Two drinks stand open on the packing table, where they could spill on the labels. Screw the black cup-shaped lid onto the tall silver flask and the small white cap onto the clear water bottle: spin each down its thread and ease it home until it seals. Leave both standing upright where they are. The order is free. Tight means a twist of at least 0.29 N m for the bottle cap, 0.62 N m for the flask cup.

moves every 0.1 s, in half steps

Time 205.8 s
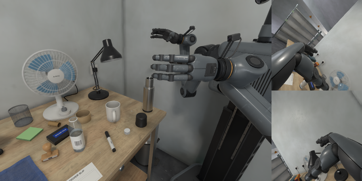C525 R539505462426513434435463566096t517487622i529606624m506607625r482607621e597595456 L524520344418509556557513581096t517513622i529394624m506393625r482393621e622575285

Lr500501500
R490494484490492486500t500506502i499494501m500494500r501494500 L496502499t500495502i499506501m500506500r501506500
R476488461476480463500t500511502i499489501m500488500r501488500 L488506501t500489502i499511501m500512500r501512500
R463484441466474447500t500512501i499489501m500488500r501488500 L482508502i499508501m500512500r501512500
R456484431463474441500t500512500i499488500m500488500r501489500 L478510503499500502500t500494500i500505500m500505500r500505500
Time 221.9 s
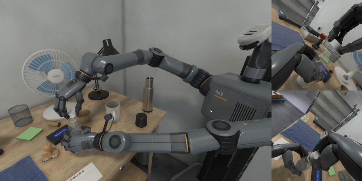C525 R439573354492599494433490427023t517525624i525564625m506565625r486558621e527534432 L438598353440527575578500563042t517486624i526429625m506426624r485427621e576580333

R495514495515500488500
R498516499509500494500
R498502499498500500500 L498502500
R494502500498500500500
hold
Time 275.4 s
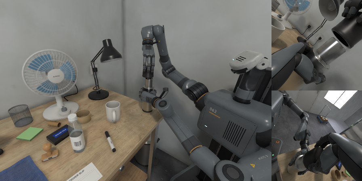C525 R523550437500600500498500400057t517511624i527582624m506587624r485579621e567570491 L523588440516507598599499484045t517492624i526430624m506431625r485425621e578605312

Ri499480497r500495499
R505502503498500499500
R507504504496500499500
R508506506494500501500
R510506506494500501500
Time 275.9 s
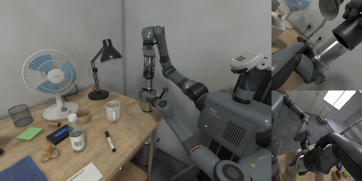C525 R524551437500600498498498400057t517511624i527582624m506587624r485579621e568572492 L522588440516507598599499484045t517492624i526430624m506431625r485425621e578605312

R510504506494500500500
R506506507492500500500
R502508508490500501500
R499508504492500500500
R499506496496500499500
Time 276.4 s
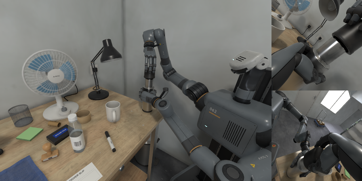C525 R526553439499599490498490401057t517511624i527582624m506587624r485579621e570576493 L522588440516507598599499484045t517492624i526430624m506431625r485425621e578605312

R499504490
R499504490502500500500
R499504490504500501500
R500504492508500500500
R500506494510500499500
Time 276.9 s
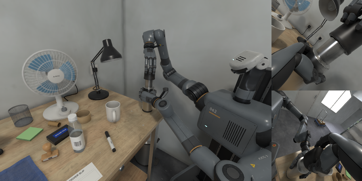C525 R526554436500600492498492400057t517511624i527582624m506586624r485579621e570576493 L522588440516507598599499484045t517492624i526430624m506431625r485425621e578605312

R501508496510500499500
R500510498508500500500
R500510500506500500500
R500510500
R500510500
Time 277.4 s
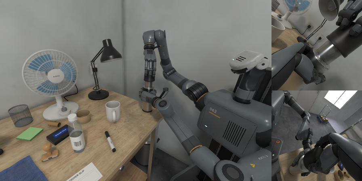C525 R526556436500600499498499400057t517511624i527582624m506587624r485579621e570575493 L523588440516507598599499484045t517492624i526430624m506431625r485425621e578605312

R500510500 Lt501470497i498523493
R500512500t502539490i499480497r500495500
R500512500i499480497r500495500
R500510500t503539490i499480497r500495500
R500510500i499480497r500494499
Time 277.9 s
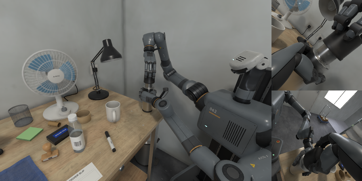C525 R526559436500600499498499400057t516511624i527582624m506587624r485580621e571577494 L523588440516507598599499484045t516492623i526430624m506431625r485425621e578605312

R500510500i500480497r500494499
R500512500i500480497r500494499
R500512500i500480497r500495499
R500510500i500480497r500495499
R500510500i500480497r500495499
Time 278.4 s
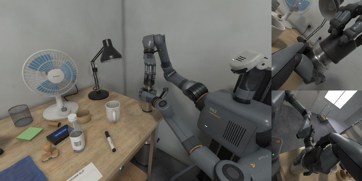C525 R526563436500600499497499400057t516511624i527582624m506587624r485579621e573579494 L522588440516507598599499484045t516492623i526430624m506431625r485425621e578605312

R500512500i500480497r499495500
R500512500t504539490i500480497r499495500
R500510500i500480497r499495500
R500510500i500480497r499495499
R500512500502500500500i500480497r499495499
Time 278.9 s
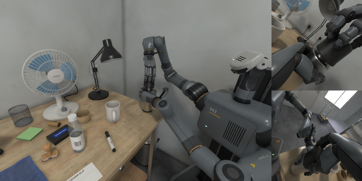C525 R526565436499600499498499400057t516511624i527582624m506587624r484580621e574581495 L522588440516507598599499484045t516492623i526430624m506431625r485425621e578605312

R498516500i500480497r499495499
R499500502500500500500i500480497r499495500
Ri498479497m500486498r500495499
hold
hold
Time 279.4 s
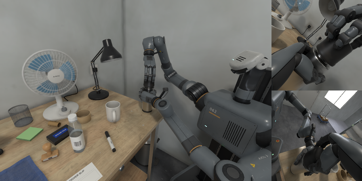C525 R526565436499600499497499400057t516511623i527582624m506587624r484580621e574580495 L522588440516507598599499484045t516491623i526430624m506431625r485425621e578605312

hold
hold
R500502498501538498500
R499502494501578498500
R499502494502594500500e531524509
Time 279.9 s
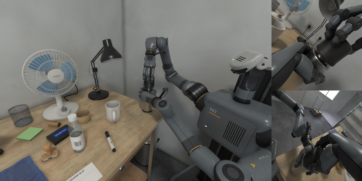C525 R526565435500600499471499404057t516511623i527582624m506587624r484579621e577582496 L522588440516507598599499484045t516491623i526430624m506431625r485425621e578605312

R499502496502596501500
R497502495502596500500
R495502495500596500500e511492503
R493502496502594500500
R493502498502594500500 Li498522494
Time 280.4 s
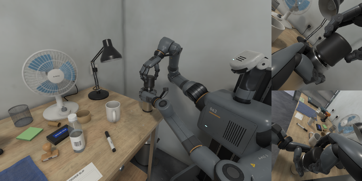C525 R525565434500600500407500462057t516511623i527582624m506587624r485579621e581582497 L523588441516507598599499484045t516492623i526430624m506431625r485425621e578605312

R493504498502596500500e499446496
R493504498502590500500e498436492
R496504499502554500500
R496502501500520500500
R499502502
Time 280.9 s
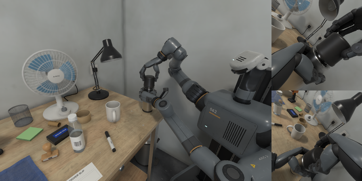C525 R524565434499600500402499521057t517511623i527582624m506587624r484579621e580571495 L523588440516507598599499484045t516492623i526430624m506431625r485425621e578605312

hold
Rt502530494i499484498m500489498r500496500
Rt500510500i500495500m500496500r500499500
Rt500499500i500501500m500501500r500501500
Rt500499500i500501500m500501500r500501500
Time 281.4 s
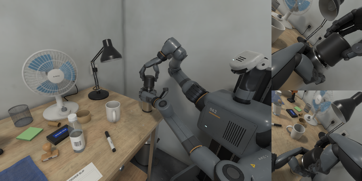C525 R523565434499600500403499522060t516509624i527583625m506587624r484580621e580571495 L522588440516507598599499484045t516492623i526430624m506431625r485425621e578605312

Rt500499500i500502500m500502500r500502500
Rt500499500i500502500m500502500r500503500
Rt500494499i500505500m500506500r499507500
Rt500489499i501511500m500510500r499512500
Rt500491500i501509500r499510500
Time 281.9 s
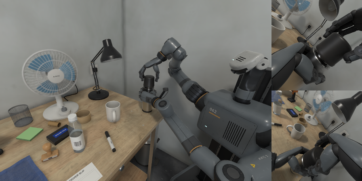C525 R523565434499600500402499522069t517505623i527588625m506593624r484586621e580571495 L522588440516507598599499484045t516492623i526430624m506431625r485425621e578605312

Rt500496500i500504500m500503500
R500500500500492500500m500498500r500502500
R502500501500460498500t500501500m500496500e535508508
R507500502500426498500
R507500504498408500500
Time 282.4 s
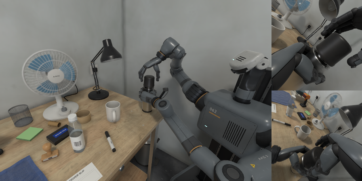C525 R524565434501600500400501494080t516499623i528595625m506595624r483594621e586573497 L522588440516507598599499484045t516491623i526430624m506431625r485425621e578605312

R505498505498404500500
R503498505498404500500e494528501
R501500506498406499500
R501500506500406498500
R501500506500406500500
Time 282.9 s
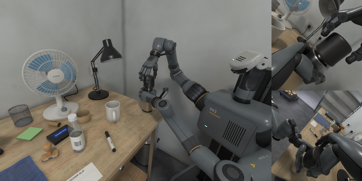C525 R525565435501600500442501419080t517499623i528595625m506595624r483594621e585579497 L522588440516507598599499484045t516491623i526430624m506431625r485425621e578605312

R499500504500406500500
R499500504500412500500e451480487
R499500502500444500500
R498498500500480500500
hold
